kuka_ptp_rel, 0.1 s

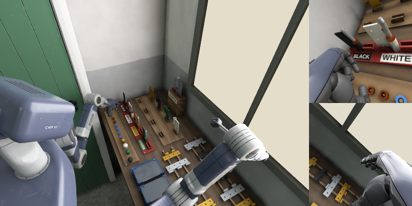R joints -10 68 15 87 -15 -115 -11, 582 -198 1170, 0 0 -100, 100 0 0, 96, tips 15 -12 123, 21 106 124, 4 106 125, -13 107 122, -28 104 102. L joints 78 22 -31 99 20 -78 -9, 395 535 910, 5 2 -100, -84 -54 -5, 16, tips 17 -25 106, 17 -69 108, 6 -43 74, -10 -41 65, -22 -39 59. Torso joints 619. Base. Camera 134 -327 1749, 42 63 -66, 83 -55 0

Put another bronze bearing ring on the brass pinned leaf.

L: PTP_REL {A1 0.26, A2 -1.50, A3 0.15, A4 -0.03, A5 -1.33, A6 1.42, A7 0.31}
L: GRIP(16.3)
